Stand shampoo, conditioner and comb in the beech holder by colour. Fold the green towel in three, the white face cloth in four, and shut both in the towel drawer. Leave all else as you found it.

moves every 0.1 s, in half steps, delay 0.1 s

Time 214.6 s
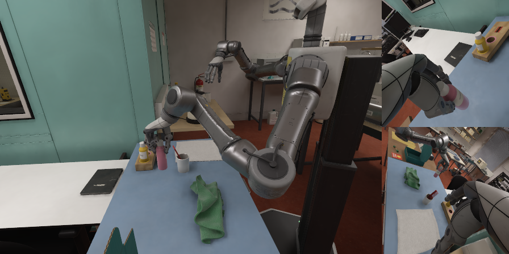C521 R538545551492599489440487421104t509490633i525612635m506613635r489613631e619543618 L466589423501600499595499468029t514476634i526430635m507432635r489454560e545575356

L454488587502498501500t500478494
L452488587t500479495
L453490589t500479495
L455492590501498503500t500479495
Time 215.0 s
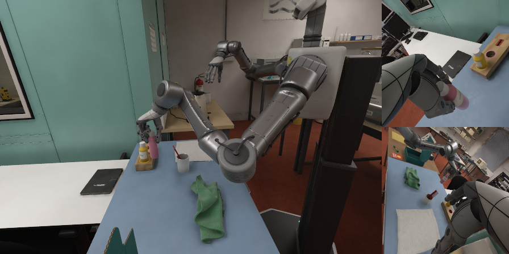C521 R539545551492599489440487421104t509490633i525612635m506613635r489613631e619543618 L454587442501600500595499469029t514476634i526430635m507432635r489454560e529575373

L459492591t500479495
L462494593t500479495
L466496594t500479495m500507498
L470498595t500479495
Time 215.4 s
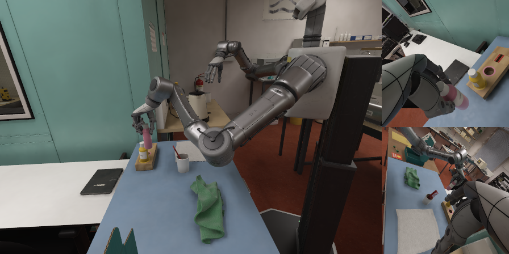C521 R539545551492599489440487421104t509490633i525612635m506613635r489613631e619543618 L444586462501600500596499470029t514476634i526430635m507432635r489454560e518573392

L471500598t500479495i498514496
L474502597t500479495
L475502597t500479495
L474504595t500479495
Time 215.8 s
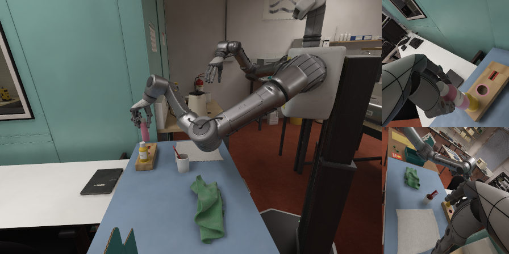C521 R539545551492599489440486421104t509490633i525612635m506613635r489613631e619543618 L437586484501600499596499470029t514476634i526430636m507432636r489454560e511570411

L479522575t500479495
L488552545t500479495
L494582517t500479495
L498602499t500479495
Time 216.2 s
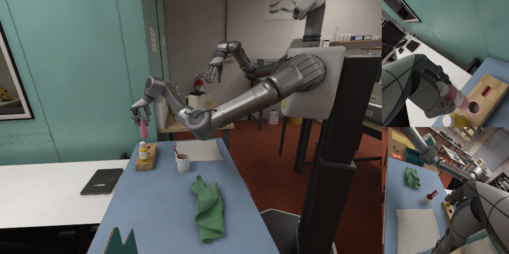C521 R539545552492599489440486421104t509490633i525612635m506613635r489613631e619543618 L433589500500600499596499470029t514476634i526430636m507432636r489454560e510568427

L502600494t500479495
L502580494t500479495e516526504
L503550497t500479495e509514503
L503520497500500500500t500479494e503504503
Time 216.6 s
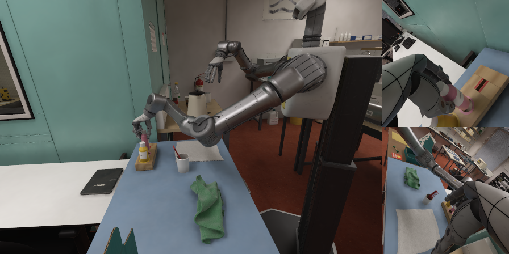C521 R539545551492599489440486421104t509490633i525612635m506613635r489613631e619543618 L431611501500600500595500470029t514476634i526430636m507432636r489454560e514575427

Lt500479495
L503498497t500479495
Lt500479495i497514495
Lt500479495
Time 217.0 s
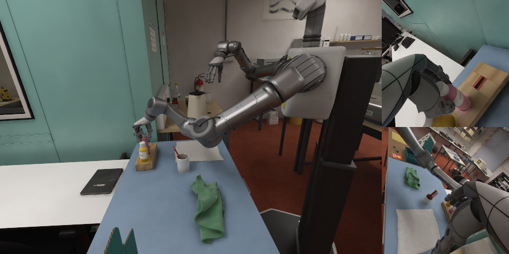C521 R539545551492599489440486421104t509490633i525612635m506613635r489613631e619543618 L432614500500600499595500470029t514476634i526430636m507432636r489454560e515576427

L503498499502500501500t500479495
L502502494503500503500t500478494
L501506492506500506500t500478494
L501510492504500506500t500478494
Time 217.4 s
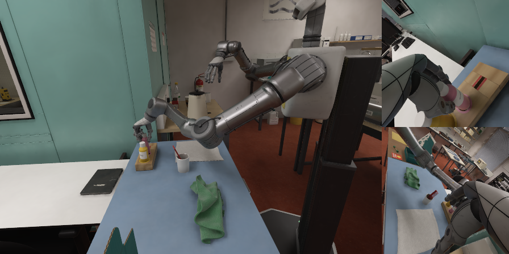C521 R539545551492599489440486421104t509490633i525612635m506613635r489613631e619543618 L432614500500600500595500470029t514476634i526430635m507432636r489454560e515577426

L502516494t500479494
L503520499t499479495
L502526501t499479495
L503530499t499478495
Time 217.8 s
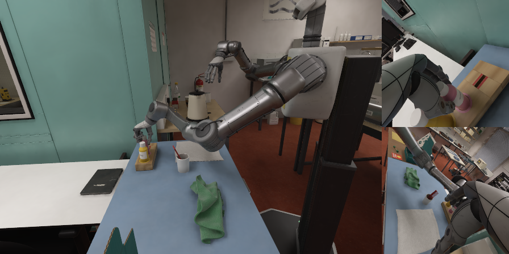C521 R539545551492599489440486421104t509490633i525612635m506613635r489613631e619543618 L431618499497600502595504470029t514476634i526430635m507432636r489454560e517579425

L503528497t499478495
L501516496t499478495
Lt499478495
L503498499t499478495
